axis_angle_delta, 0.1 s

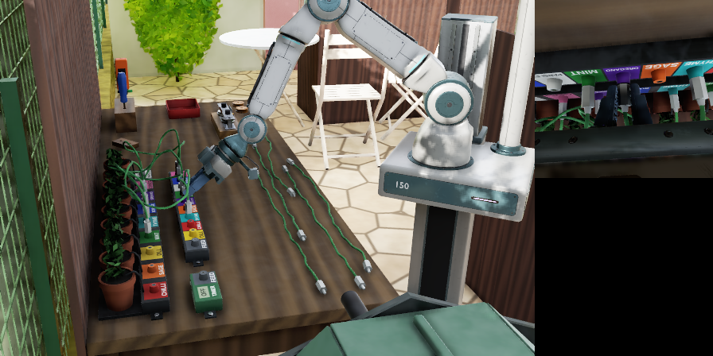R 407 -544 58, 46 -58 -67, 78 62 0, 15. Base. Camera 1598 255 699, -83 -40 -39, -44 90 0

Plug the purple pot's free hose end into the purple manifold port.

position: 0.0 0.0 -2.4; rotation: 0.84 0.53 -0.02 2.3; gripper: 0.0
